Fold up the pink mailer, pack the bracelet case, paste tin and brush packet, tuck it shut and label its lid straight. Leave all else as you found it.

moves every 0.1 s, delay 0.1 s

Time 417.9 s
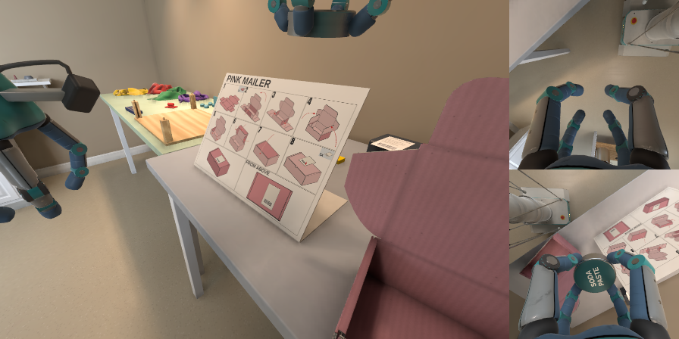C531 R526493305500599514571490570052t500468623i533500623m500533623r468500623e596453290 L452533304500599514570510430044t500529623i529500623m500471623r471500623e381482281 E500531

Rm502483495 E581510
Rm502483495 E547506
Rm502483495
Rm502483495
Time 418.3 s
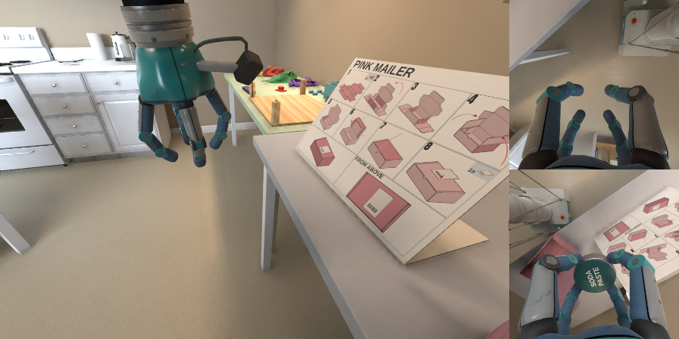C533 R550492292505599513590490542052t500468623i533500623m500533623r468500623e611452254 L480532315505599513543510410044t500529623i529500623m500471623r471500623e406481318 E520533

Rm502483495
Rm502483495
Rm502483495
Rm502483495
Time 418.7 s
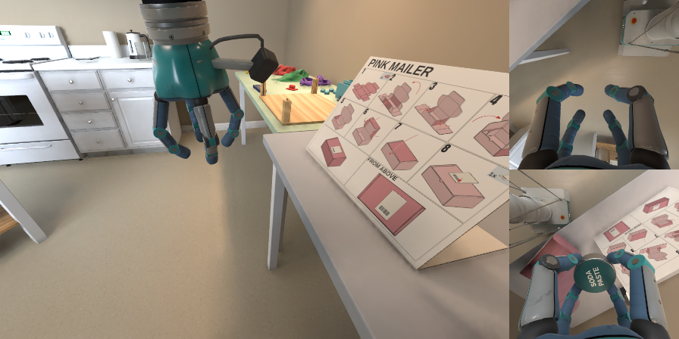C533 R551492291505599513591490540052t500468623i533500623m500533623r468500623e612452253 L481532315505599513541510409044t500529623i529500623m500471623r471500623e407481319 E521533

Rm502483495 B499500501
Rm502483495 B495500508
Rm502483495 B487500521
Rm502483495 B479500537
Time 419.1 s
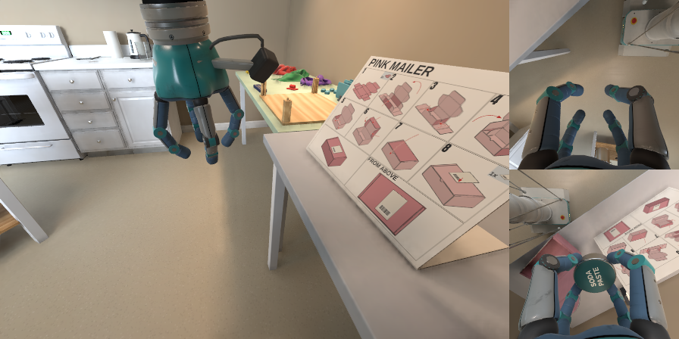C533 R551493291505599512591491540052t500468623i533500623m500533623r468500623e611452252 L481532315505599513541510409044t500529623i529500623m500471623r471500623e406481317 E521533

R497497496m502483495r516499495 B471500550
Rm502483495r516499495 L498498498 B465501562
R499498500500499500500m502483495r516499495 B460502573
Rm502483495r516499495 B457502584
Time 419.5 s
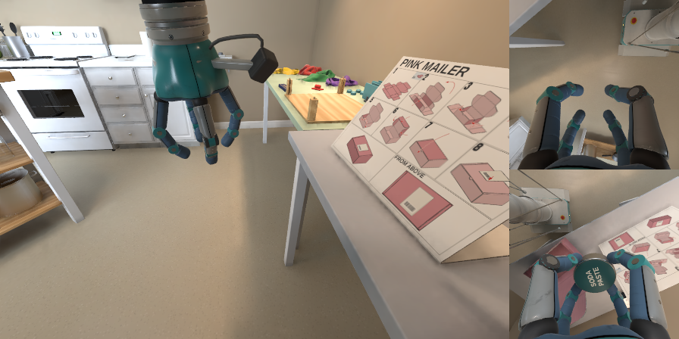C533 R551492291505599513591490541052t500468623i533500623m500533623r468500623e610452253 L481532316505599513541510409044t500529623i529500623m500471623r471500623e404481315 E521533

Ri483499494m502483495r516499495 L499499499 B456503594
Ri483499494m502483495r516499495 B457504597
Ri483499494m502483495r516499495 B459505596
R500500501i483499495m502483495r516499495 B462506590
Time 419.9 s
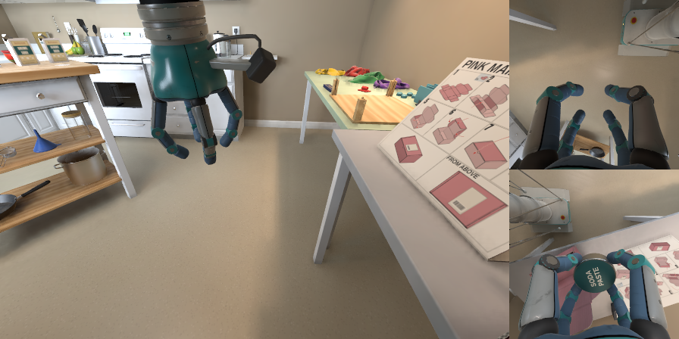C533 R551492291505599513591490541052t500468623i533500623m500533623r468500623e610452254 L481532315505599513541510410044t500529623i529500623m500471623r471500623e404481315 E521533

Ri483499495m502483495r516499495 B468508581
Ri483499495m502483495r516499495 B474510568
R501499501i483499495m502483495r516499495 B482511555
Ri483499495m502483495r516499495 B491512541
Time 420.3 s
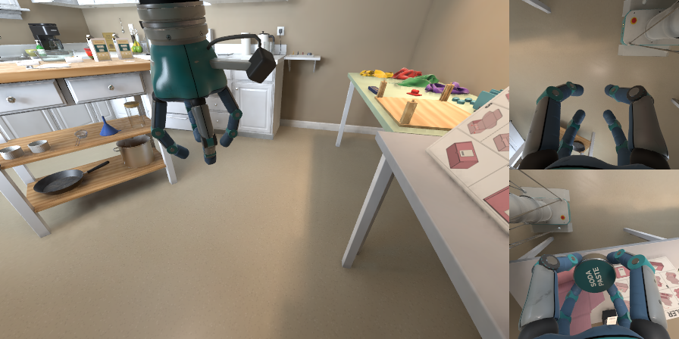C533 R551492291505599513591490541052t500468623i533500623m500533623r468500623e611452255 L481532315505599513541510409044t500529623i529500623m500471623r471500623e405481318 E521533

R501499500i483499495m502483495r516499495 L501499501 B499513525
Ri483499495m502483495r516499495 B504514507
R503499500500501500500i483499495m502483495r516499495 L503499500 B508515497
R501498497i483499495m502483495r516499495 B513515490
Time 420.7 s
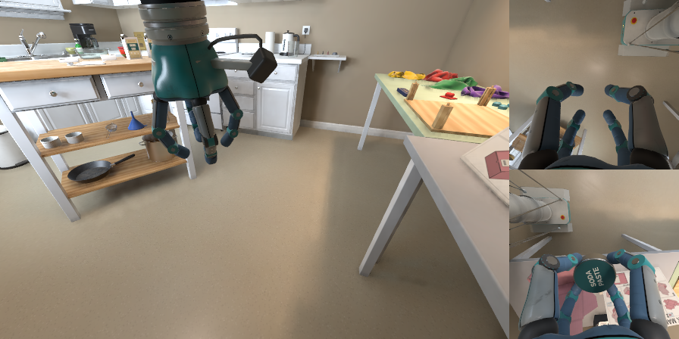C533 R551493291505599513591490541052t500468623i533500623m500533623r468500623e612452253 L481532315505599513541510409044t500529623i529500623m500471623r471500623e407481319 E521533

Ri483499495m502483495r516499495 B518515485
Ri483499495m502483495r516499495 B522515481
Ri483499495m502483495r516499495 B526515479
Ri483499495m502483495r516499495 L500499500 B531514478
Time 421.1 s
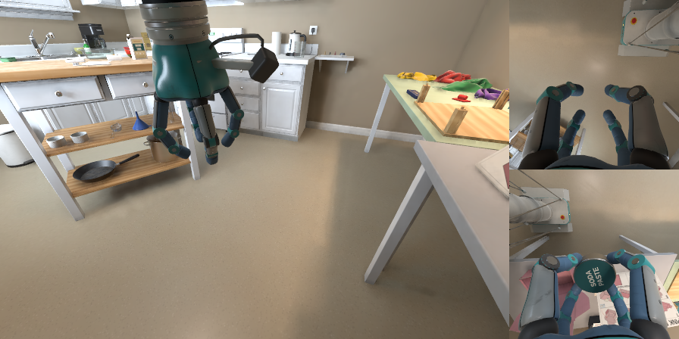C533 R551492291505599513591490540052t500468623i533500623m500533623r468500623e612452254 L481532315505599513541510409044t500529623i529500623m500471623r471500623e408481321 E521533

Ri483499495m502483495r516499495 B535514478
Ri483499495m502483495r516499495 B539513478
Ri483499495m502483495r516499495 B543512478
Ri483499495m502483495r516499495 B546511477
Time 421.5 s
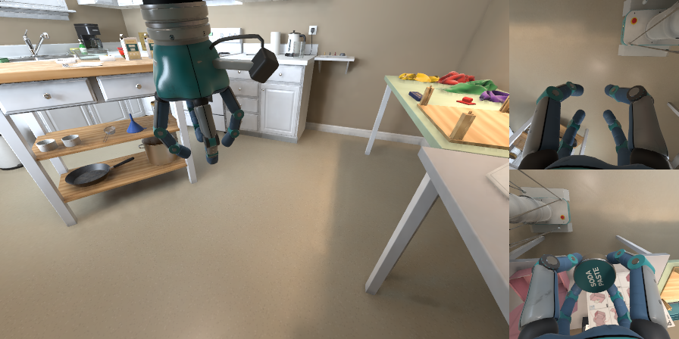C533 R551492291505599513591490540052t500468623i533500623m500533623r468500623e613452255 L481532316505599513541510409044t500529623i529500623m500471623r471500623e408481322 E521533

Ri483499495m502483495r516499495 B549511477
Ri483499495m502483495r516499495 B553510477
Ri483499495m502483495r516499495 B557509477
Ri483499495m503483495r516499495 B559508477
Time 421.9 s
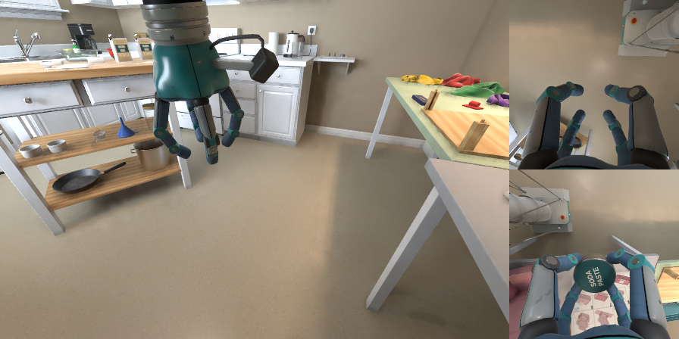C533 R551492291505599513591490540052t500468623i533500623m500533623r468500623e613452256 L481532316505599513541510409044t500529623i529500623m500471623r471500623e409481322 E521533

Ri483499495m503483495r516499495 B562507477
Ri483499495m503483495r516499495 B564505477
Ri483499495m503483495r516499495 B566504477
Ri483499495m503483495r516499495 B569503478
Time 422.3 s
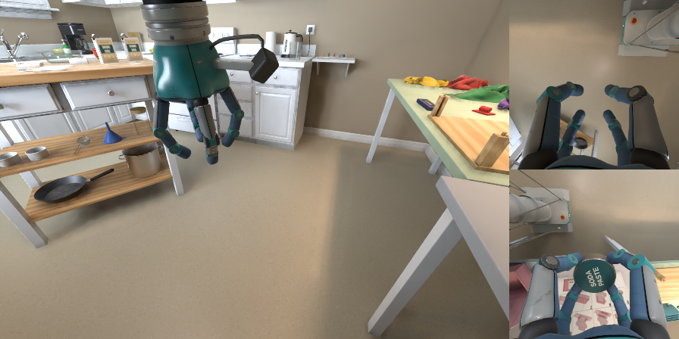C533 R551492291505599513591490540052t500468623i533500623m500533623r468500623e613452256 L481532316505599513541510409044t500529623i529500623m500471623r471500623e409481323 E521533

Ri483499495m503483495r516499495 B570502479
Ri483499495m503483495r516499495 B571501480
Ri483499494m503483495r516499495 B573500482
Ri483499494m503483495r516499495 B574499485
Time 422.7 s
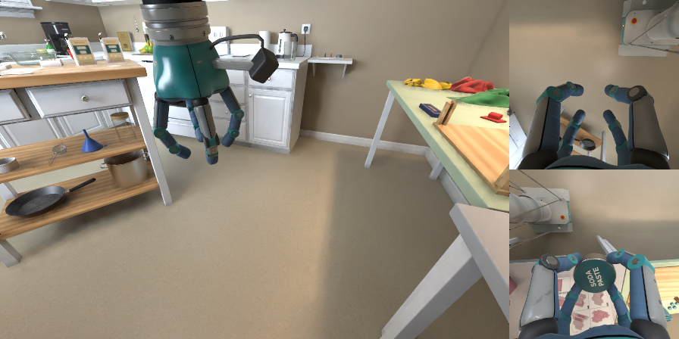C533 R551492291505599513591490540052t500468623i533500623m500533623r468500623e613452256 L481532315505599513541510409044t500529623i529500623m500471623r471500623e409481323 E521533

Ri483499495m503483495r516499495 B575498487
Ri483499495m503483495r516499495 B576497489
Ri483499495m503483495r516499495 B577497492
Ri483499495m503483495r516499495 B576497495
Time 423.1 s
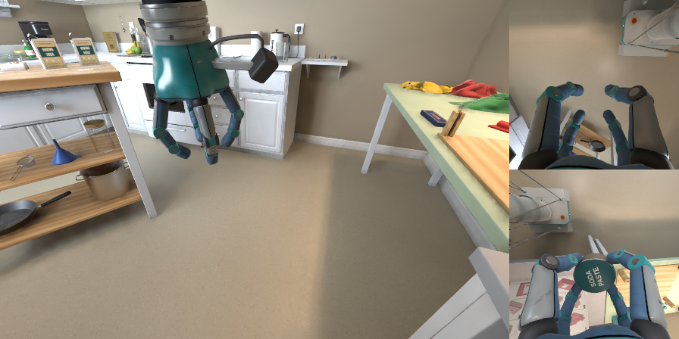C533 R551492291505599513591490540052t500468623i533500623m500533623r468500623e613452256 L481532315505599513541510409044t500529623i529500623m500471623r471500623e409481323 E521533

Ri483499495m503483495r516499495 B576496497
Ri483499494m503483495r516499495 B576496499
Ri483499494m503483495r516499495 B576497504
Ri483499494m503483495r516499495 B575497507
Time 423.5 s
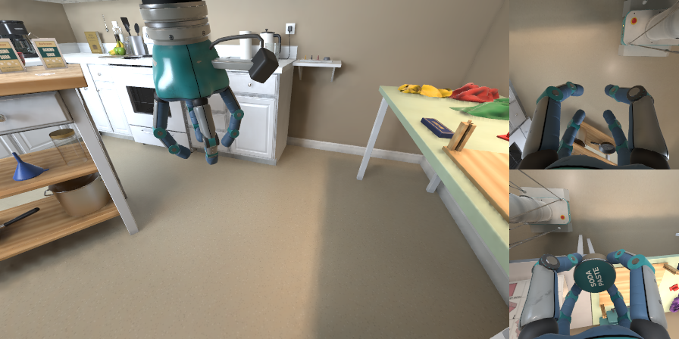C533 R551492291505599513591490540052t500468623i533500623m500533623r468500623e613452256 L481532315505599513541510409044t500529623i529500623m500471623r471500623e409481323 E521533

Ri483499495m503483495r516499495 B573497507
Ri483499495m503483495r516499495 B572498507
Ri483499495m503483495r516499495 B570498507
Ri483499494m503484495r516499495 B568498507
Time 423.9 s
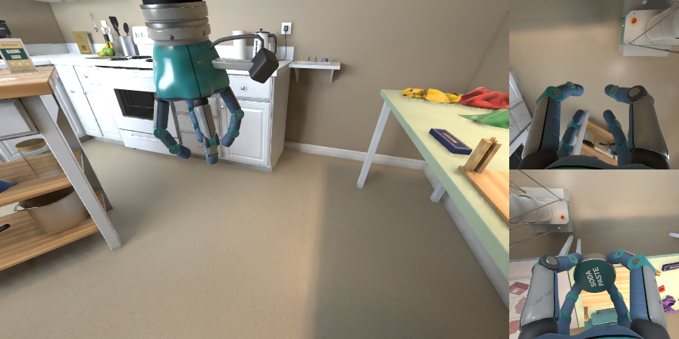C533 R551492291505599513591490540052t500468623i533500623m500533623r468500623e613452256 L481532316505599513541510409044t500529623i529500623m500471623r471500623e409481323 E521533

Ri483499494m503484495r516499495 B567499508
Ri483499495m503484496r516499496 L499498498 B565499509
Ri483499495m503483495r516499495 B561500509
Ri483499495m503483495r516499495 B559500509
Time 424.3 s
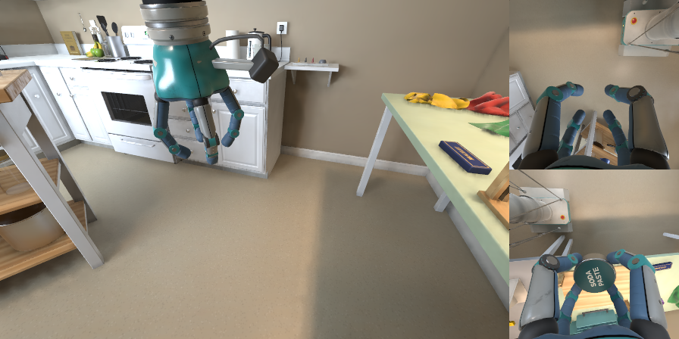C533 R551492291505599513591490541052t500468623i533500623m500533623r468500623e613452255 L481532315505599513541510409044t500529623i529500623m500471623r471500623e408481322 E521533

Ri483499495m503483495r516499495 B557500509
Ri483499495m503483495r516499495 B553501509
Ri483499495m503483495r516499495 B550501509
Ri483499495m503483495r516499495 B547501508
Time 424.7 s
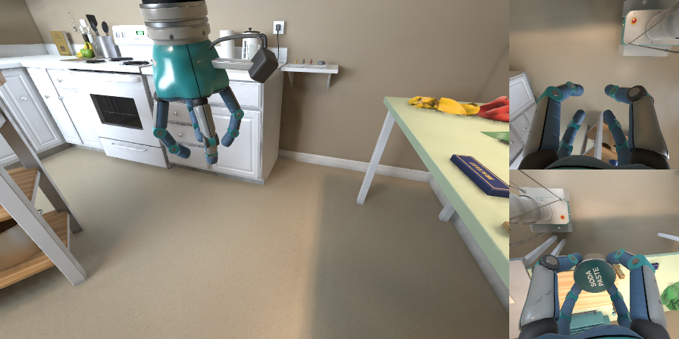C533 R551492291505599513591490540052t500468623i533500623m500533623r468500623e613452255 L481532315505599513541510409044t500529623i529500623m500471623r471500623e408481321 E521533

Ri483499495m503483495r516499495 B543502508
Ri483499495m503483495r516499495 B539502508
Ri483499495m503483495r516499495 B536502505
Ri483499495m503483495r516499495 B532502502
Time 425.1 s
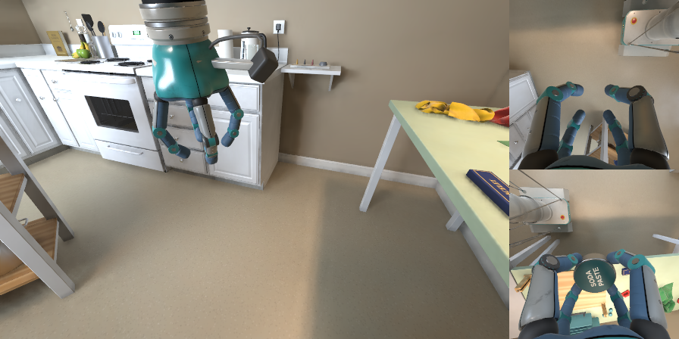C533 R551492291505599513591490540052t500468623i533500623m500533623r468500623e612452254 L481532315505599513541510409044t500529623i529500623m500471623r471500623e408481321 E521533

Ri483499495m503483495r516499495 B528503501
Ri483499495m503483495r516499495 B524503500
Ri483499495m503483495r516499495 B520503497
Ri483499495m503483495r516499495 B515503495
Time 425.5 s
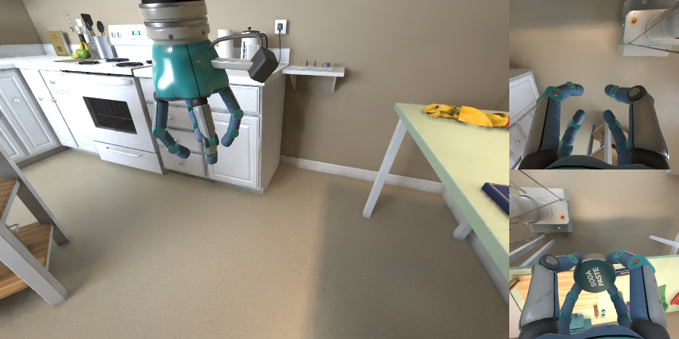C533 R551492291505599513591490540052t500468623i533500623m500533623r468500623e612452253 L481532315505599513541510409044t500529623i529500623m500471623r471500623e408481320 E521533

Ri483499495m503483495r516499495 B511503495
Ri483499495m503483495r516499495 B507503495
Ri483499495m503483495r516499495 B503503494
Ri483499495m503483495r516499495 B501503492
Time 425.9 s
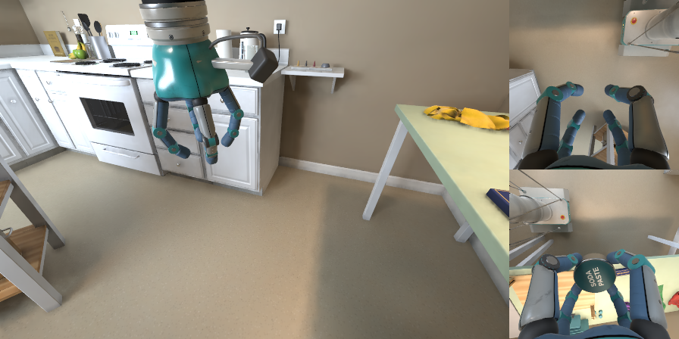C533 R551492291505599513591490541052t500468623i533500623m500533623r468500623e612452252 L481532315505599513541510409044t500529623i529500623m500471623r471500623e407481319 E521533

Ri483499495m503483495r516499495 B503502486
Ri483499495m503483495r516499495 B506502476
Ri483499495m503483495r516499495 B508501465
Ri483499495m503483495r516499495 L501499500 B510500455
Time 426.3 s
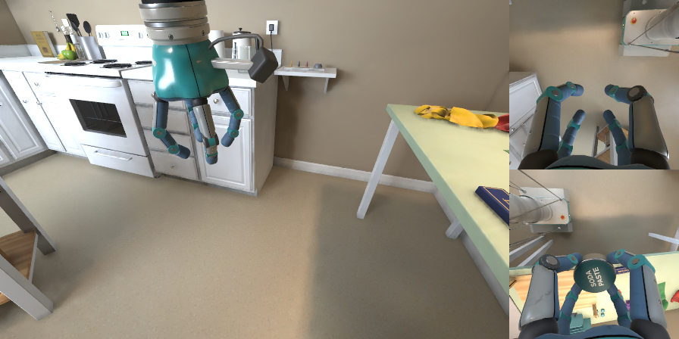C533 R551492291505599513591490541052t500468623i533500623m500533623r468500623e613452251 L481532316505599513541510409044t500529623i529500623m500471623r471500623e409481321 E521533

R501499499i483499495m503483495r516499495 L501499499 B512499447
Ri483499495m503483495r516499495 L501499500 B515497440
R501499500i483499495m503483495r516499495 B517495434
Ri483499495m503483495r516499495 B518494430
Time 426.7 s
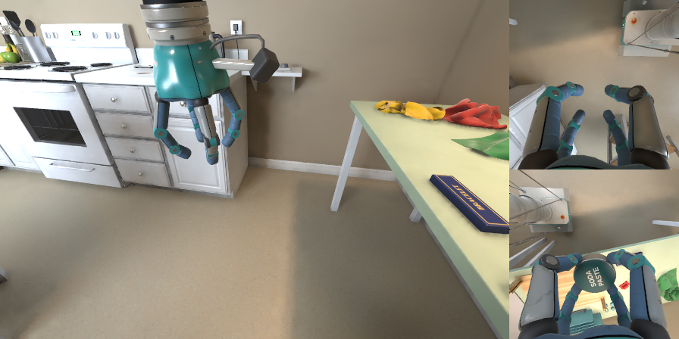C533 R551492291505599513591490540052t500468623i533500623m500533623r468500623e614452250 L482532315505599513541510409044t500529623i529500623m500471623r471500623e411481323 E521533

Ri483499495m503483495r516499495 L501499500 B519491431
Ri483499495m503483495r516499495 B521488435
Ri483499495m503483496r516499495 B522486441
Ri483499495m503483496r516499495 B522484440
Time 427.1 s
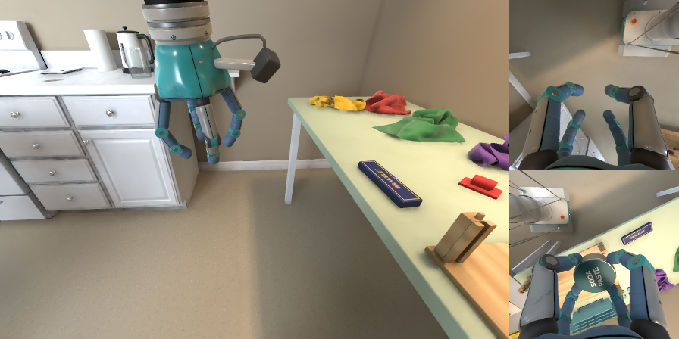C533 R551492291505599513591490540052t500468623i533500623m500533623r468500623e613452250 L482532316505599513541510409044t500529623i529500623m500471623r471500623e411481323 E521533

Rt500513496i483499495m503483495r516499495 B522481440
Ri483499495m503483495r516499495 B523479443
Ri483499495m503483495r516499495 B523477445
Ri483499495m503483495r516499495 B523475446
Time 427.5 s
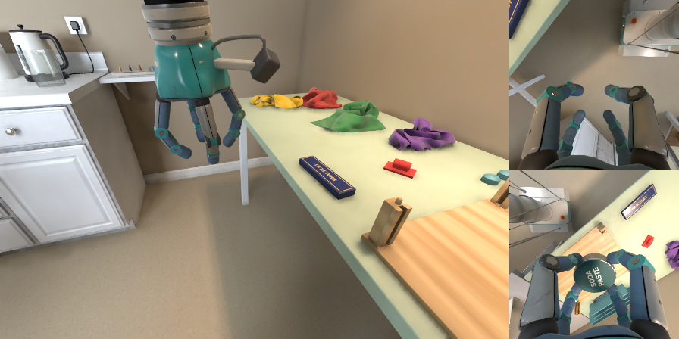C533 R551492291505599513591490540052t500468623i533500623m500533623r468500623e613452250 L482532316505599513541510409044t500529623i529500623m500471623r471500623e411481323 E521533

Ri483499495m503483495r516499495 B522473451
Ri483499495m503483495r516499495 B520471457
Ri483499495m503483495r516499495 B518469463
Ri483499495m503483495r516499495 B515467470
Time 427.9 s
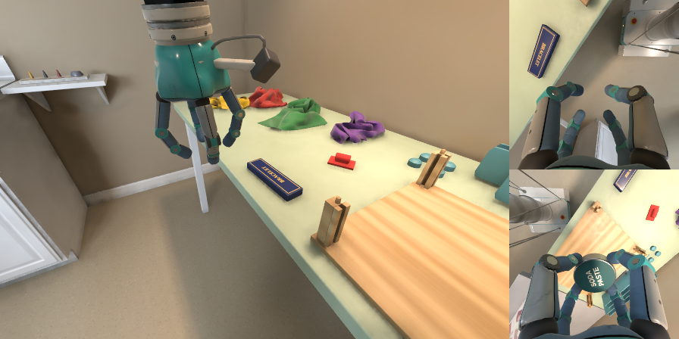C533 R551492291505599513591490540052t500468623i533500623m500533623r468500623e613452251 L482532316505599513541510409044t500529623i529500623m500471623r471500623e410481322 E521533

Ri483499495m503483495r516499495 B513465478
Ri483499495m503483495r516499495 B510463486
Ri483499495m503483495r516499495 B507462495
Ri483499495m503483495r516499495 L499498498 B505461505
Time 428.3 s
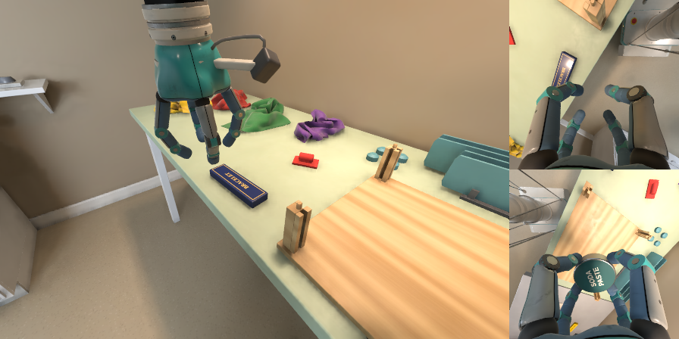C533 R551492291505599513591490541052t500468623i533500623m500533623r468500623e612452252 L482532315505599513541510409044t500529623i529500623m500471623r471500623e409481320 E521533

R499498498i483499495m503483495r516499495 B502460514
Ri483499495m503483495r516499495
Ri483499495m503483495r516499495
Ri483499495m503483495r516499495
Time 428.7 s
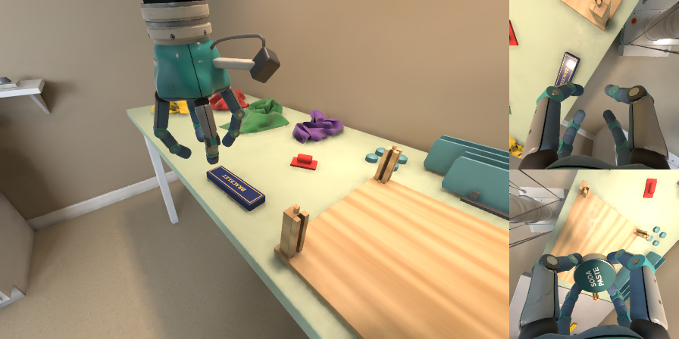C533 R551492291505599513591490541052t500468623i533500623m500533623r468500623e612452252 L482532315505599513541510410044t500529623i529500623m500471623r471500623e408481319 E521533

Ri483499495m503483495r516499495
Ri483499495m503483495r516499495
Ri483499495m503483495r516499495
Ri483499495m503483495r516499495
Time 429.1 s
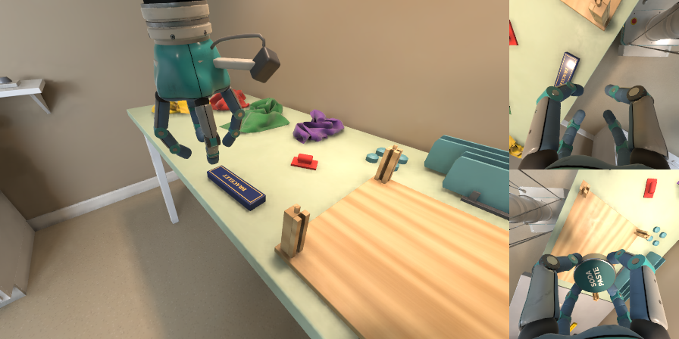C533 R551492291505599513591490540052t500468623i533500623m500533623r468500623e612452252 L482532315505599513541510409044t500529623i529500623m500471623r471500623e408481319 E521533

Ri483499495m503483495r516499495
Ri483499495m503483495r516499495
Ri483499495m503483495r516499495 Lt500502500i503500500m500497500r497500500 B500500500
Ri483499495m503483495r516499495 L500500507499503501500t500511500i511500500m500489500r489500500
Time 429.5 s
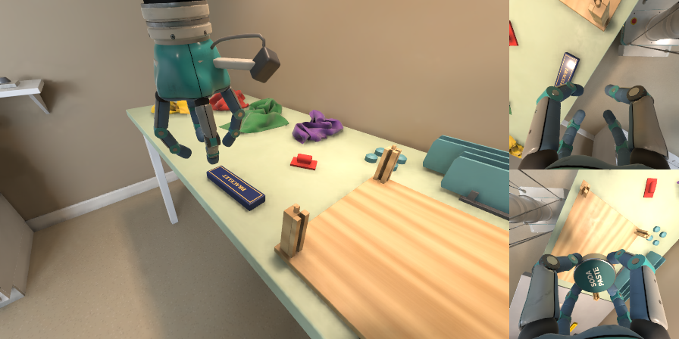C533 R551492291505599513591490541052t500468623i533500623m500533623r468500623e612452253 L482532315505599513541510410044t500529623i529500623m500471623r471500623e407481319 E521533

Ri483499495m503483495r516499495 L502503519498508502500t500519500i519500500m500481500r481500500
Ri483499495m503483495r516499495 L504506532497513503500t500525500i525500500m500475500r475500500
R499498497i483499495m503483495r516499495 L505508540496517503500t500520500i521500500m500478500r479500500
Ri483499495m503483495r516499495 L504510545495519503500m500486499
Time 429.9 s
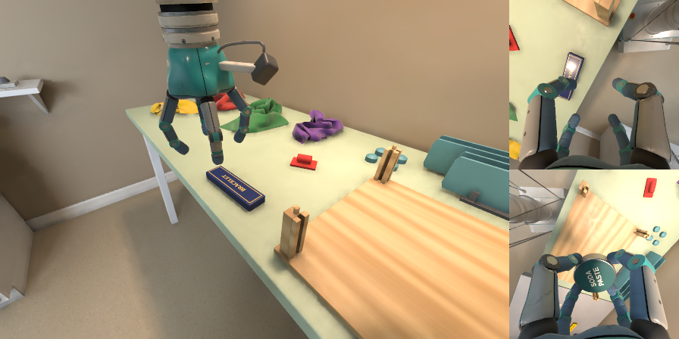C533 R551492291505599513591490540052t500468623i533500623m500533623r468500623e612452252 L483534326503600509528508404086t500551624i549500624m500452624r451500624e410481320 E521533

Ri483499495m503483495r516499495 L505512545495519503500
Ri483499495m503483495r516499495 L504516541496517503500
Ri483499495m503483495r516499495 L503521535497515502500
Ri483499495m503483495r516499495 L502525522498510501500i501500500r499500500
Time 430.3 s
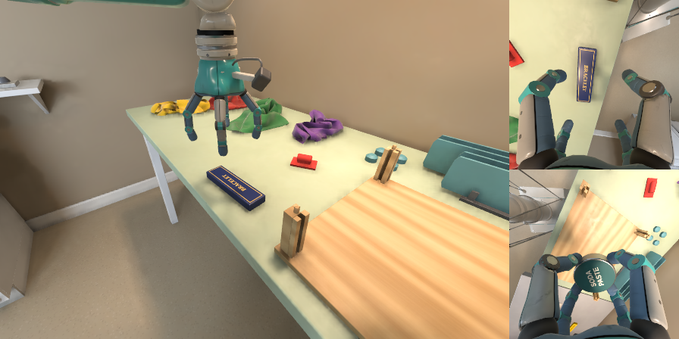C533 R552492291505599513591490540052t500468623i533500623m500533623r468500623e612452252 L485541344500600501502501400103t500558623i558500623m500442623r442500623e417483321 E521533

Ri483499495m503483495r516499495 L500528508
Ri483499495m503483495r516499495 L500519500
R499498499i483499495m503483495r516499495 L499506499
Ri483499495m503483495r516499495
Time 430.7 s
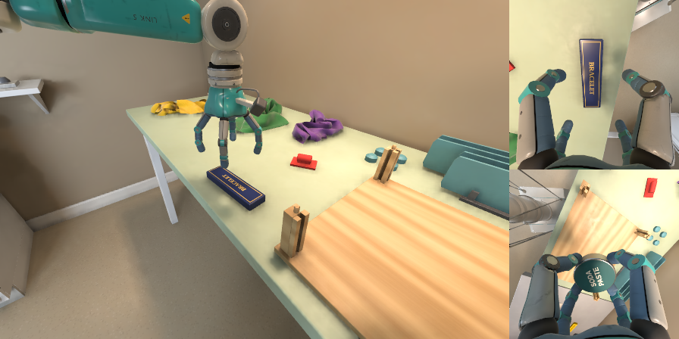C533 R552492291505599513591490540052t500468623i533500623m500533623r468500623e612452252 L486551348500600500496500400103t500558623i558500623m500442623r442500623e420487321 E521533

Ri483499495m503483495r516499495
Ri483499495m503483495r516499495
Ri483499495m503483495r516499495
Ri483499495m503483495r516499495
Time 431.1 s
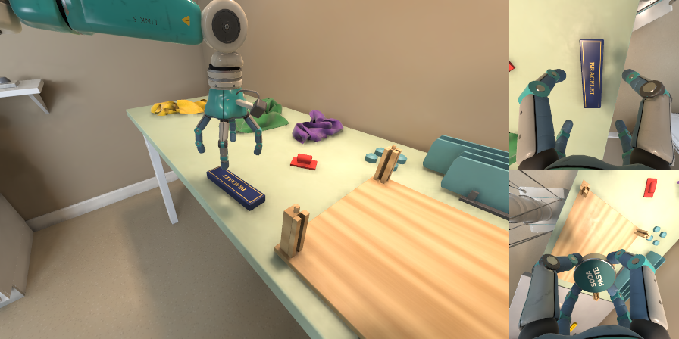C533 R551492291505599513591490540052t500468623i533500623m500533623r468500623e612452252 L485551348500600500496500400103t500558623i558500623m500442623r442500623e419487321 E521533

Ri483499495m503483495r516499495 L500498498
Ri483499495m503483495r516499495
Ri483499495m503483495r516499495
Ri483499495m503483495r516499495
